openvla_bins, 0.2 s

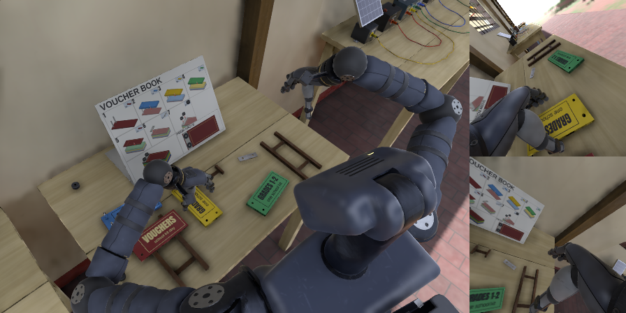R 175 -154 943, -10 63 77, -47 -71 52, 96, tips 15 -12 123, 21 106 124, 4 106 125, -13 107 122, -28 104 102. L -113 128 1033, -2 67 75, -70 52 -48, 87, tips 15 4 124, 21 -98 125, 4 -98 125, -12 -98 122, -27 -95 107. Base. Camera 928, 10 -63 -77

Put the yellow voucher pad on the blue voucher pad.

128 128 128 128 128 128 255 128 128 128 128 128 128 128 128 128 128 128 128 128 128 128 128 128 128 128 128 128 232 128 128 128 128 128 128 128 128 128 128 128 128 128 128 128 128 128 128
